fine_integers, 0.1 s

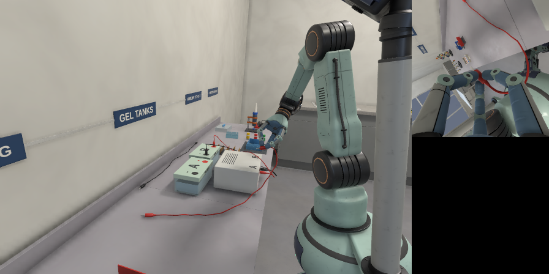R 193 -137 261, 32 71 -63, -83 -11 -55, 10, tips 0 -12 144, 13 5 144, -11 5 144. Base. Camera 163 737 542, 28 -91 -29, -95 -31 3
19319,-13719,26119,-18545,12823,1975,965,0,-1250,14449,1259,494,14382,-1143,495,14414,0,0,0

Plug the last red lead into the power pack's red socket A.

18298,-15263,24916,-18096,13428,1401,0,0,-1281,14474,-47,326,13753,229,361,13722,9,-2,4
